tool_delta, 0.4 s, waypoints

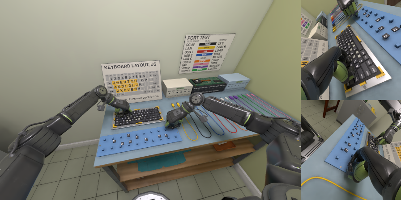R 130 509 349, 0 100 1, -98 0 -18, 3, tips 18 33 107, 18 60 108, 7 43 74, -10 40 66, -21 39 59. L -169 509 440, 0 100 -1, -98 -1 -18, 6, tips 17 -32 106, 18 -61 108, 7 -45 62, -10 -43 56, -22 -42 51. Base. Camera 516, 0 64 77, 100 0 0

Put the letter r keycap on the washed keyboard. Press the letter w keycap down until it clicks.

R500500499500500500497t501503497i501495497m500500497r500500497l500500497 L500500494500500498510t500507501i499493500m500502508r500503508l501503507 B500500500
